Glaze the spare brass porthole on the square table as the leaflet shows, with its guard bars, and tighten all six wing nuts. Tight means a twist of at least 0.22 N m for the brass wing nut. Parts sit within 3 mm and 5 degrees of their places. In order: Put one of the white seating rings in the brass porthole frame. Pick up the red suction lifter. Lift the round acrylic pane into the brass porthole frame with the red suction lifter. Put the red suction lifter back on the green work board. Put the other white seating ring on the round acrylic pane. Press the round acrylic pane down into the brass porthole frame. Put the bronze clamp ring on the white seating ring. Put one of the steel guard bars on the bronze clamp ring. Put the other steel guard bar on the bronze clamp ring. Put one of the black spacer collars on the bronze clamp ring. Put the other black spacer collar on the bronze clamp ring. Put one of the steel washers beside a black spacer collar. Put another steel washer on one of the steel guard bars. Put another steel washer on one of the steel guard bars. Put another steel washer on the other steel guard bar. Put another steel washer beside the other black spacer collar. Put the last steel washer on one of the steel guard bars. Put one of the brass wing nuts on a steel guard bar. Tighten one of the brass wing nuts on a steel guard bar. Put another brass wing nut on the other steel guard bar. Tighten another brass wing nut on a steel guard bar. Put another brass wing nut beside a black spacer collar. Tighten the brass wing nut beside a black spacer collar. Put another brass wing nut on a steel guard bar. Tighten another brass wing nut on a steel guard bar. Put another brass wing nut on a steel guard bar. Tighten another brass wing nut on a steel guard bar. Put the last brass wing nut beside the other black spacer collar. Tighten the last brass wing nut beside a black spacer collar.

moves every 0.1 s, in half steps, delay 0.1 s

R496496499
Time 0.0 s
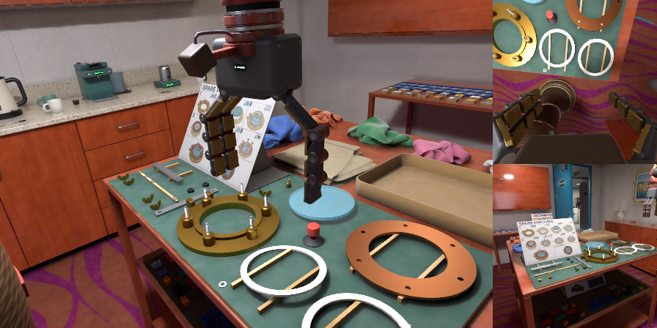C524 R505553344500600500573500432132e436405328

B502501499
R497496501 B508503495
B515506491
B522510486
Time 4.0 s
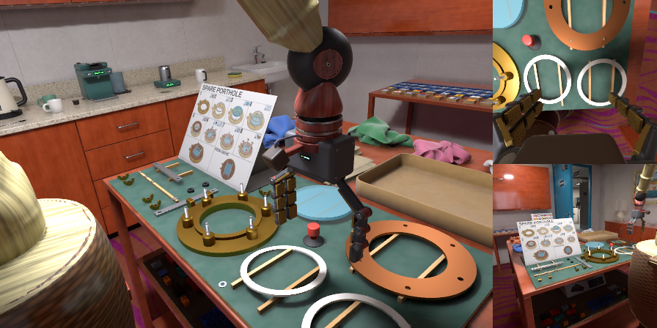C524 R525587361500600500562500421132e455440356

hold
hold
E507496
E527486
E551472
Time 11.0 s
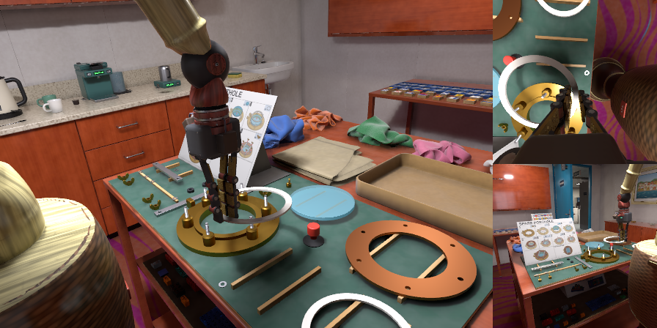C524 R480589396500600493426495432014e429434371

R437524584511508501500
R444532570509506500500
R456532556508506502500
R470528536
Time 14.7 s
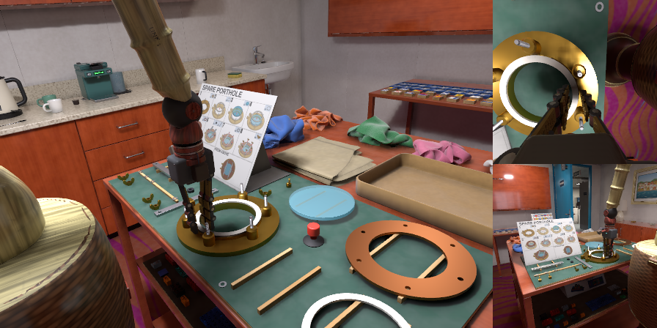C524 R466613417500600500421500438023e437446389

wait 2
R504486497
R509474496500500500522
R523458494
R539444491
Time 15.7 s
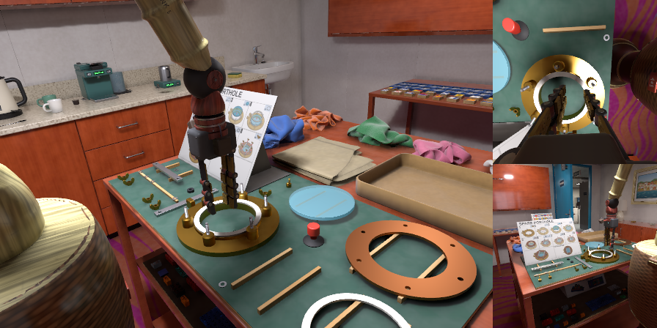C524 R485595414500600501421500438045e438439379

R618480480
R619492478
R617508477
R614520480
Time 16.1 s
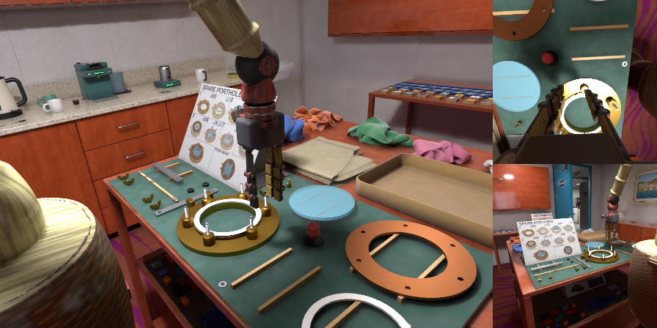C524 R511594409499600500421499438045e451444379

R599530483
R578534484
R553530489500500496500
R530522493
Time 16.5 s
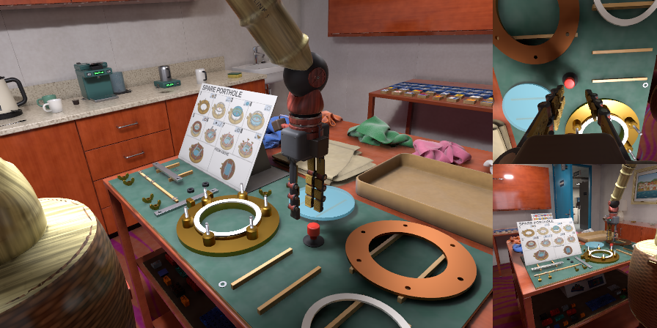C524 R529600406499600500421499438045e464453379

R513512497
hold
hold
hold
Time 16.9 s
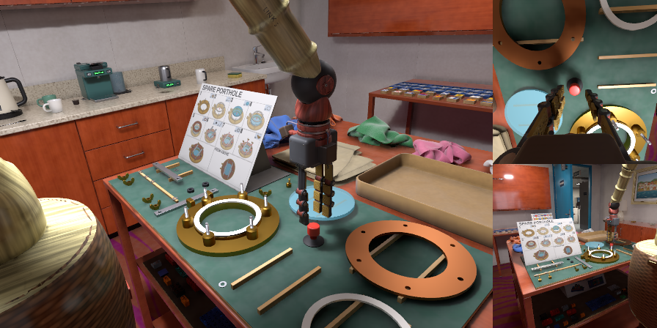C524 R531602406500600500421500438045e465455379

R498498499
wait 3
R497496501
hold
hold
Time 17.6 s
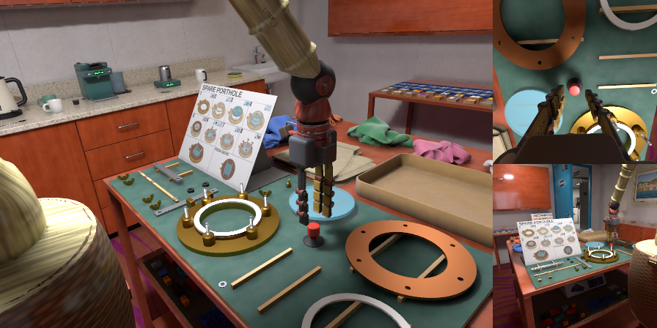C524 R531602406500600500421500438045e465455380

hold
R498508499
R499522497
R499534497
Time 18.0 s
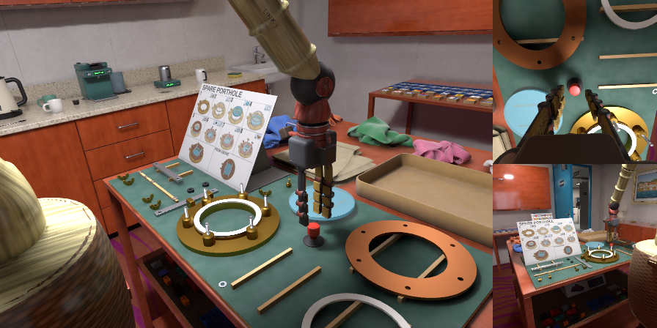C524 R531605406500600500421500438045e467456380

R499536497500500500460
R496530498500500500460
R496518498500500500460
R498506499
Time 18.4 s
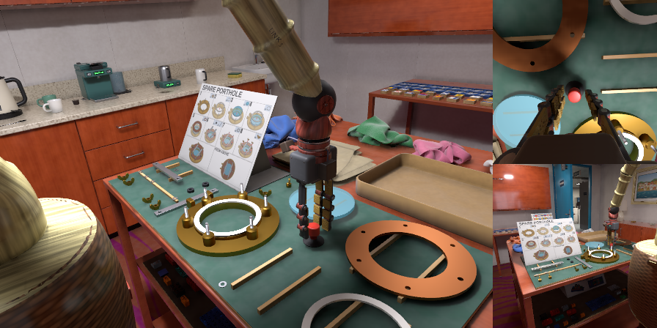C524 R531612406500600500421500438045e470460381

hold
R498498499501500498460
R497496501501500498464
hold
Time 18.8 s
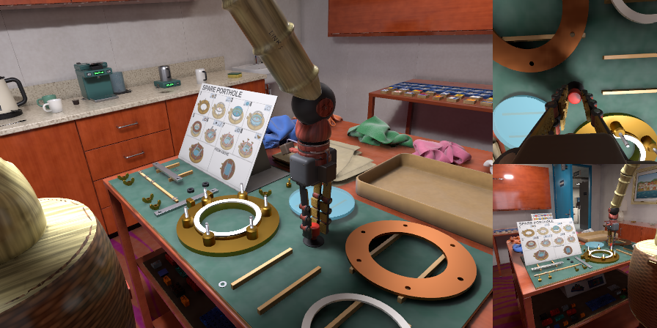C524 R531612406500600500421500438027e470461381

R498496499
hold
hold
hold
R498488504
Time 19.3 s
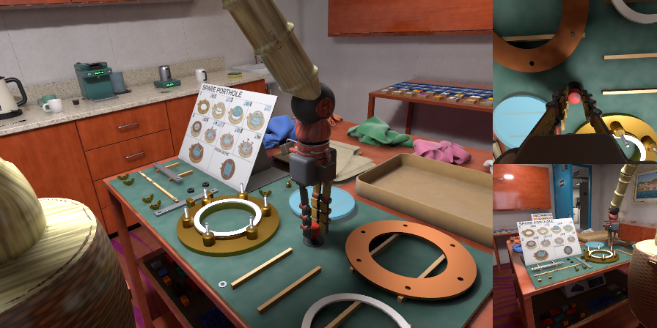C524 R531612406500600500421500438026e470461381

R500478509
R504466522
R510460537
R517454558
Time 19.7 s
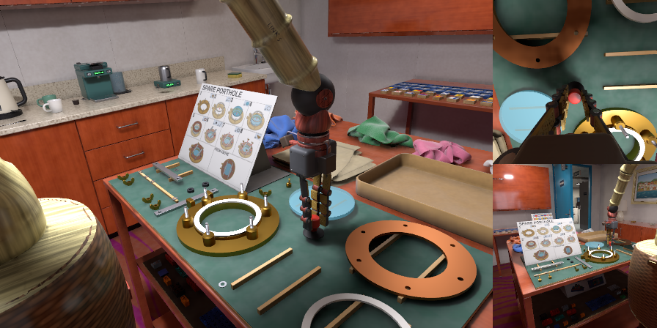C524 R532606411500600500421500438026e468458383

R522456576
R525468591
R527480597
R525490587
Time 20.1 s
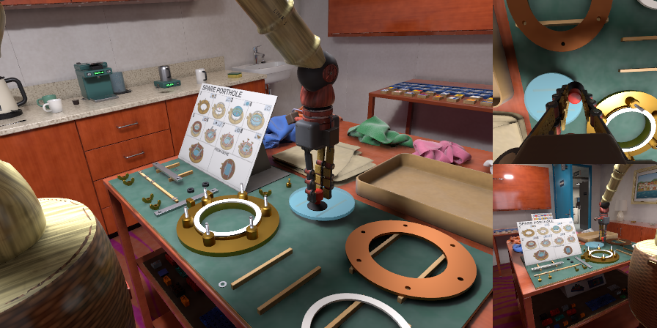C524 R538600429500600499421500438026e469461391

R520496571
R513500549
R507502530
R504498513
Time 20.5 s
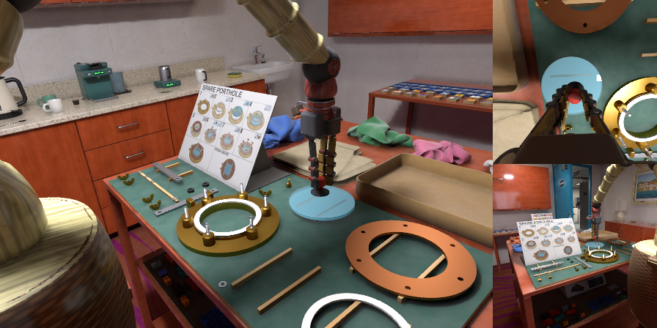C524 R541600442500600500421500438026e471466398

R499498502500500500500
R498496499
hold
hold
R499502497
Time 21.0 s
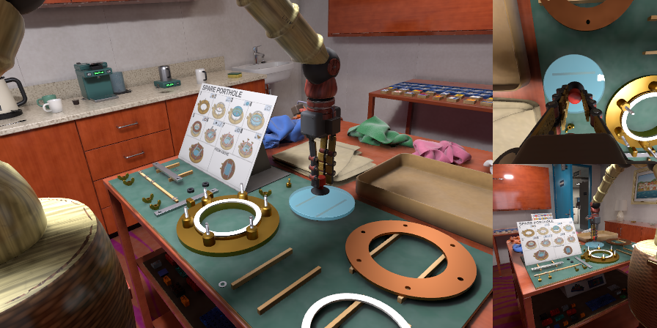C524 R542601442500600500421500438026e471466398

R501508498
R501516498501500498500
R501520498499500497500
R499520497
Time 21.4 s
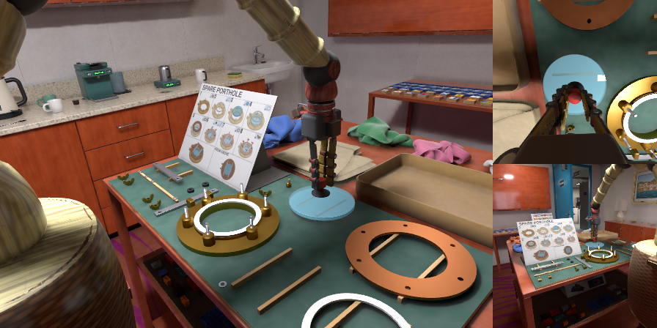C524 R542604442501600500421500438026e472468399

R499514497
R499508497
R498502499
R498500499
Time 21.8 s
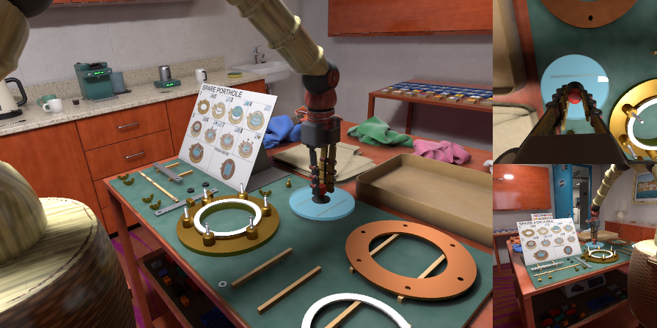C524 R542607442501600499421500438026e472470399

hold
hold
R495490497
R490478497
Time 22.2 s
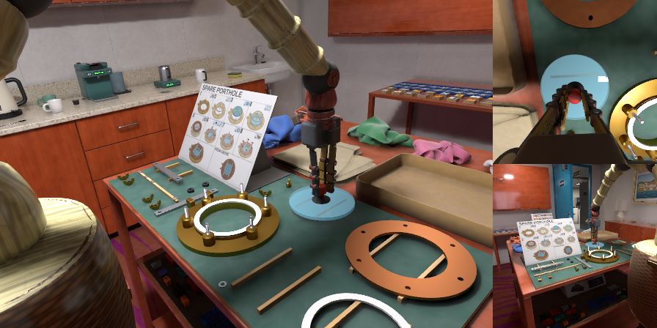C524 R542607442501600499421500438026e472470399

R478456495
R464438491
R442428486
R424428481
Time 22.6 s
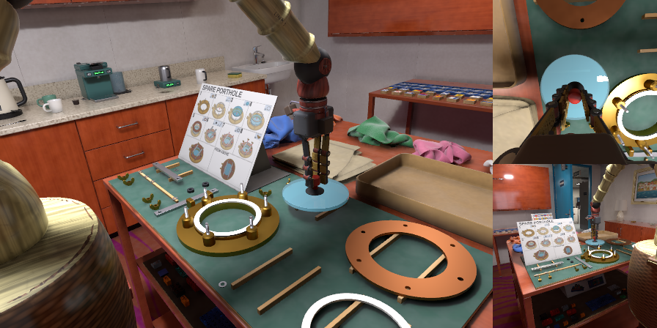C524 R536598441502600499421501438026e468463397

R408438478
R396452476
R388468474
R388480474
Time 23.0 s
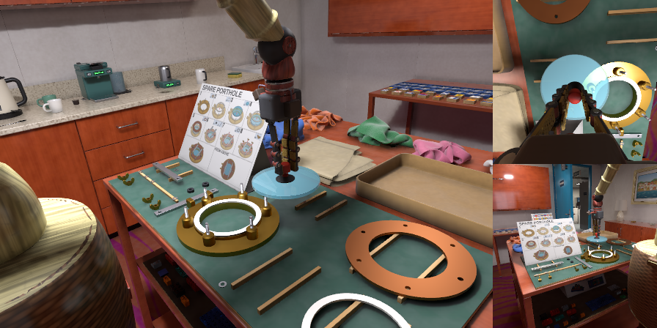C524 R513586436502600500421502438026e448445390

R387494471
R390504473
R403514475
R421518480
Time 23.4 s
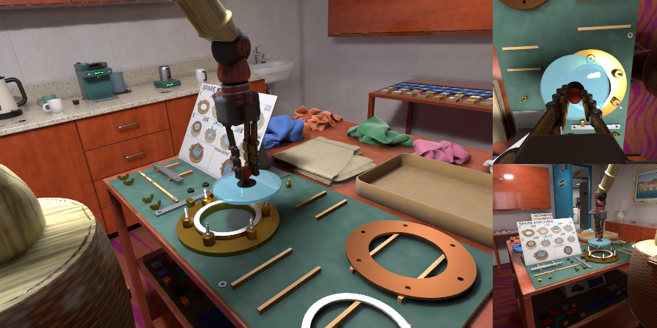C524 R489587431502600499421501438026e436439385

R445518485
R465512489
R483506494
hold
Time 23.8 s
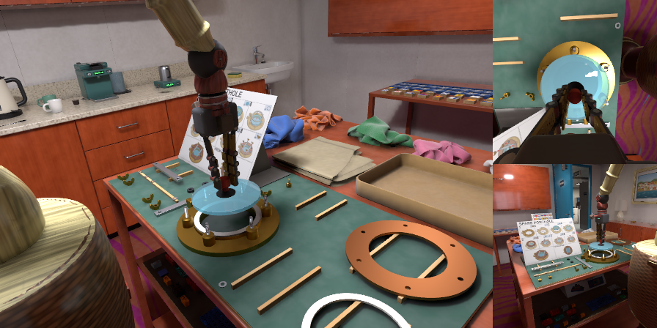C524 R481591429501600499421500438026e433439385

hold
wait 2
R500494496
hold
R500494496
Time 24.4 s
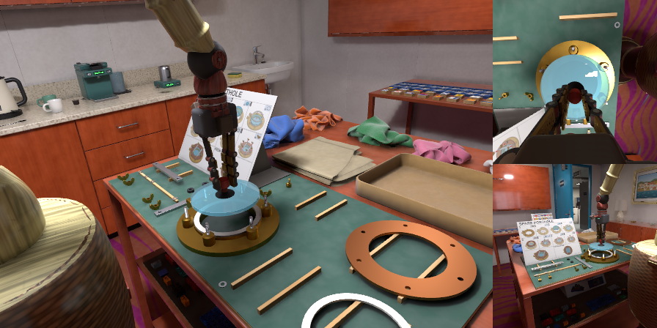C524 R481591429501600499421500438026e433439385

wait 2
R499504497
R499514497
R499526497502500501500
R501534498
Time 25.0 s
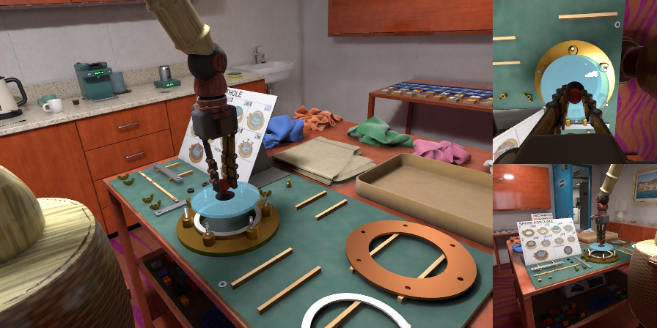C524 R481593429501600499421500438026e435440387

R499534497
R499530497502500501500
R499524497
R499518497
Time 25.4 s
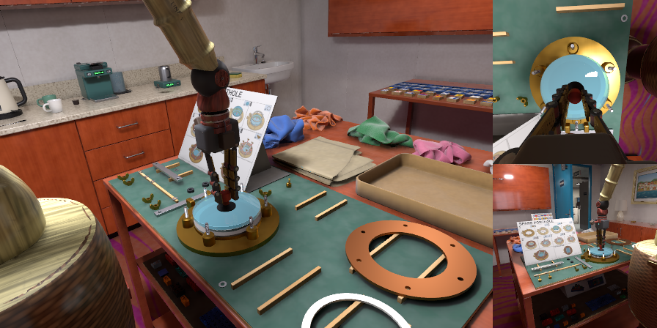C524 R481602429500600500421500438026e439445390

R499510497
R499502497
R499500497
hold
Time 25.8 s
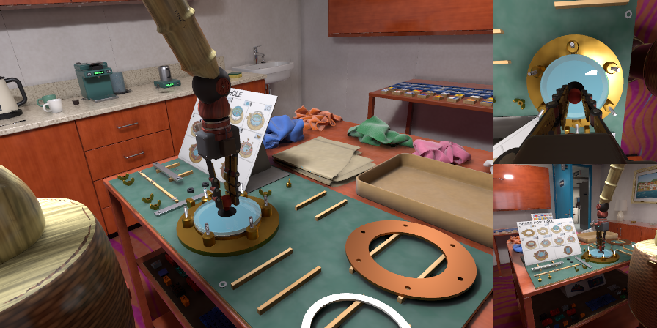C524 R481604429500600500421500438026e440446391

hold
R501500498496500503500
R501500498495500506500
R503498499492500512500
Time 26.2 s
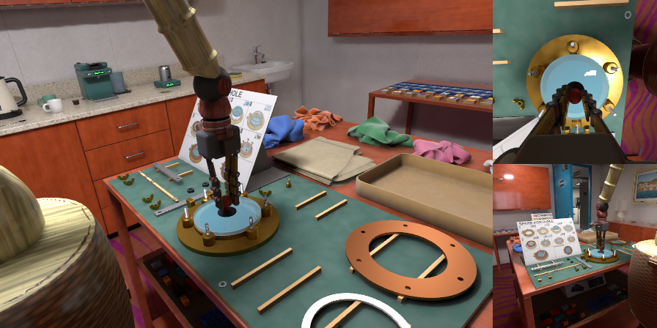C524 R481604429498600498421497438026e441446392

R504496500487500516500
R504496500485500521500
R505496503485500521500
R506494501485500520500
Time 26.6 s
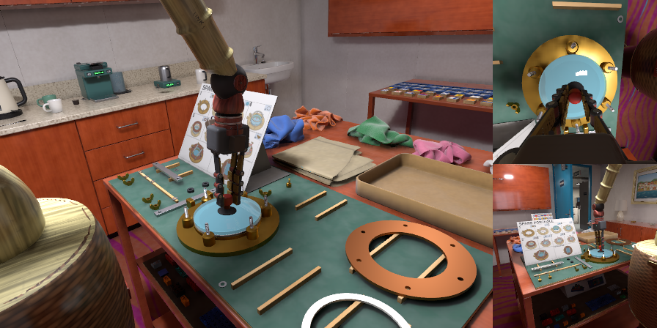C524 R482603430485598488423481439026e447450396

R504490500486500518500
R504486500489500512500
R503482499495500506500
R500482500
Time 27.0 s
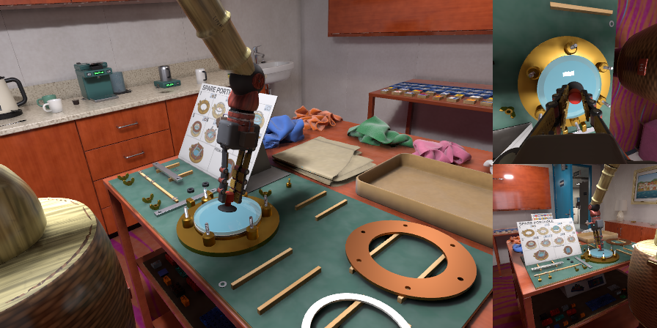C524 R484601431476595481425469441026e451453399

R499486497
hold
hold
hold
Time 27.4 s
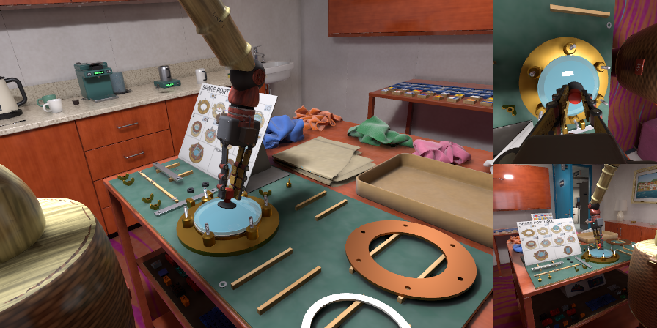C524 R483600431476595481425469441026e450452399

hold
R510492494
R522488489501500498500
R542486479505500496500
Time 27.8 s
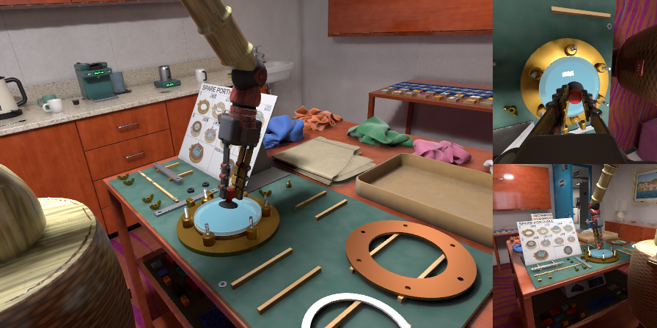C524 R486599430476595481425470441026e451452398

R558486469506500492500
R580488458508500488500
R594492449509500487500
R600500446509500487500
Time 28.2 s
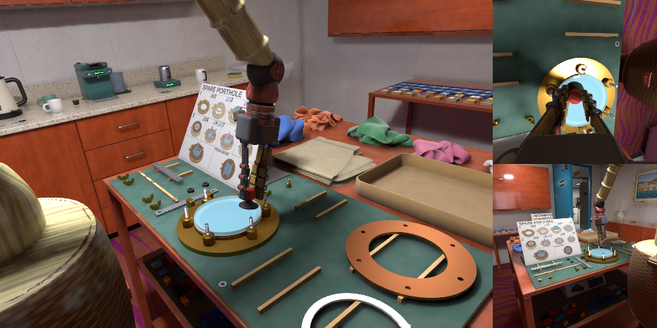C524 R502597422483598487423479440026e456451391

R600510446507500486500
R594522447507500486500
R588532451508500484500
R570540460507500486500
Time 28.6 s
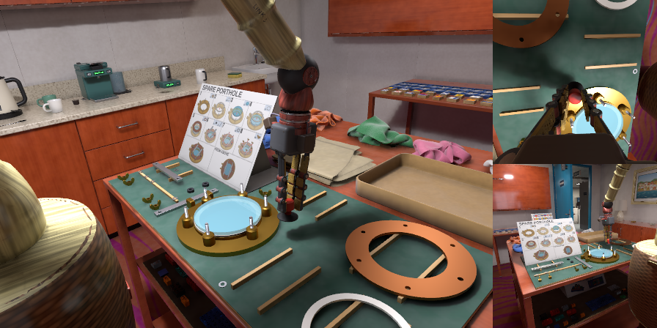C524 R520601412490599493422488439026e462454386

R552542468505498489500
R530538482504498493500
R514530491503500495500
R502518496
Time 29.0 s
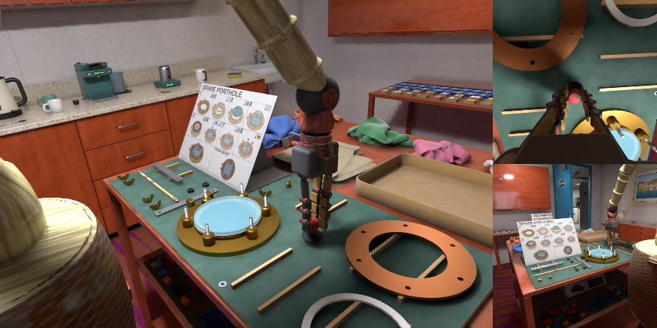C524 R531611406497600497421495438026e470461382

R498508499
hold
R498498499
hold
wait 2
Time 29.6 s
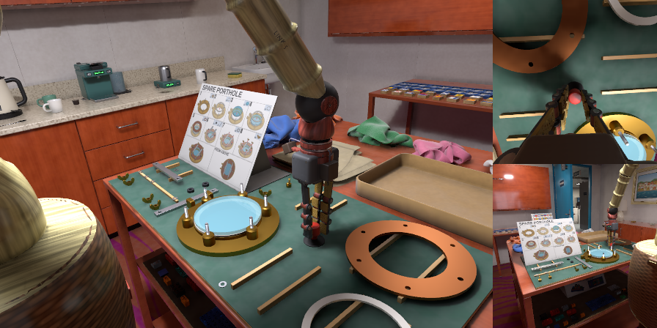C524 R531612406497600497421496439026e471462382

hold
R497496501
R496496503
hold
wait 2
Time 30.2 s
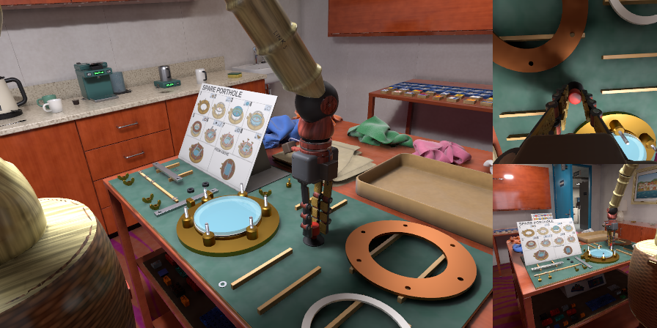C524 R531612406497600497421496439026e471462383

R498498499500500500514
hold
R498496499
hold
hold
